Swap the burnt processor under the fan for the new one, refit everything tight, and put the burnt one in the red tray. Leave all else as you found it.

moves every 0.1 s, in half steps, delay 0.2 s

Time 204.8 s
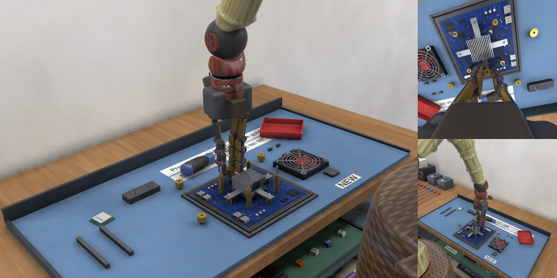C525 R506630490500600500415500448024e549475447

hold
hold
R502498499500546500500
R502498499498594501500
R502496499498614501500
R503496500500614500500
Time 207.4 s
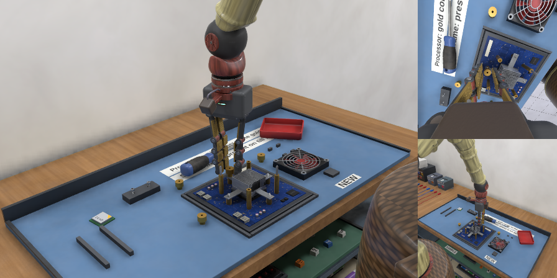C525 R506630490500600500577500437024e549474447

R502498499498614501500
R502496499498614501484
R502496499500616500500
R503496500500608500500
R503496500500568500500
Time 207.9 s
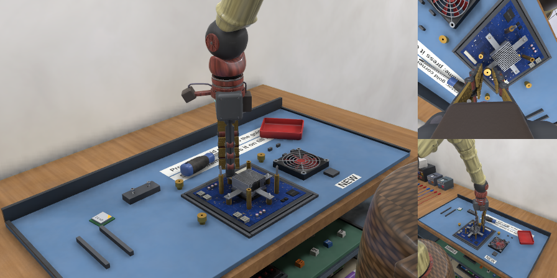C525 R506631490500600500494500400024e549475447

hold
R502496499
hold
R503496500501500502500
hold
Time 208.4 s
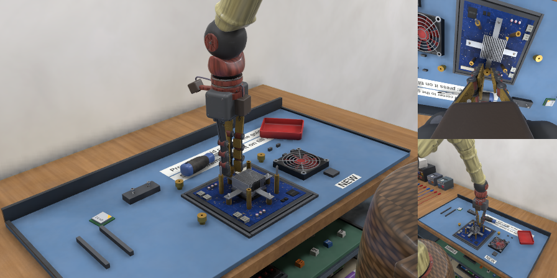C525 R506631490500600500446500416017e549475447

Re488500514
hold
hold
R503496500500452500500
R503496500500406500500
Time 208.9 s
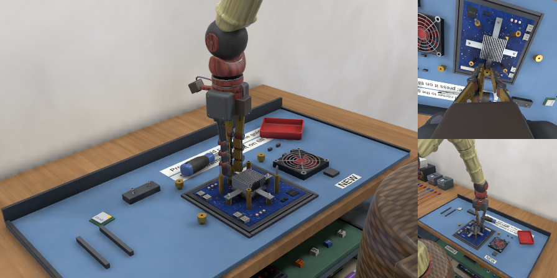C525 R506631490500600500446500416016e548474447

R503496500502386499500
R503496500502386499500
R503496500502386499500
R504496502500386500500
R504496502500384500500
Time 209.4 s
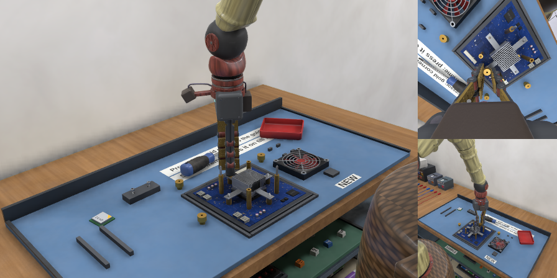C525 R506631489500600500517500401016e548474447

R503496500503384500500
R503496500503386500500
R501496502502386499500
R501496502500386500500
R501496502500386500500
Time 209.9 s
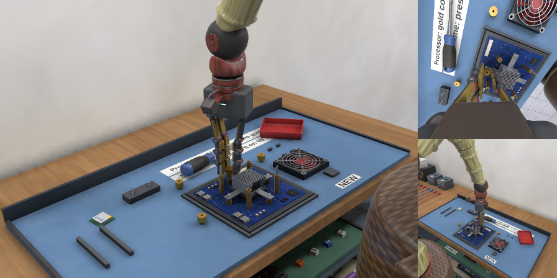C525 R507631490500600500594500465016e549474447

R501496502502386499500
R501496502503386500500
R501496502501386502500
R501496502500386500500
R501496502502386499500
